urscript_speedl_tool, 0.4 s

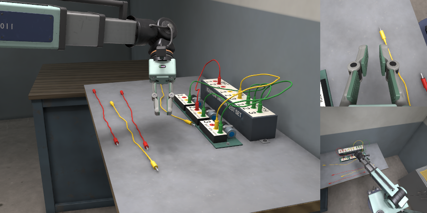R 8 345 898, 2 75 -66, -100 1 -2, 18. Base. Camera 478, 0 35 94, 100 0 0

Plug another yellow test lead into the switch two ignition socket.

speedl(in_tool([-0.067, 0.066, 0.129, 0.39, 0.38, -0.34]), a=5)
rq_move(206)
set_base([0.000, 0.000, 0.000])
